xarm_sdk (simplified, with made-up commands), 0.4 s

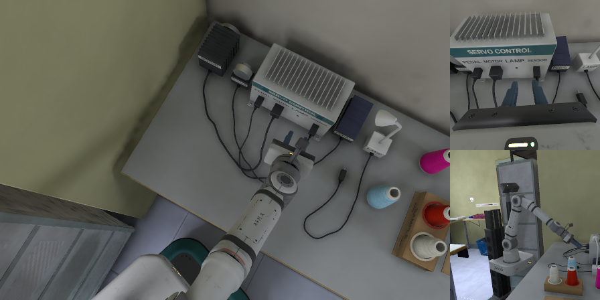R 653 151 100, 70 29 -65, 39 -92 1, 30. Base. Camera 343 83 1120, 14 17 -98, 74 -67 0
arm.set_servo_cartesian([653.4, 150.7, 99.5, 179.0, -49.7, 23.8])
arm.set_gripper_position(229)
base.move(0.0, 0.0, 0.0)

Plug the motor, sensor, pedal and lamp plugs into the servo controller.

arm.set_servo_cartesian([665.8, 49.2, 75.9, 178.3, -50.9, 25.7])
base.move(0.1, 0.0, 0.0)
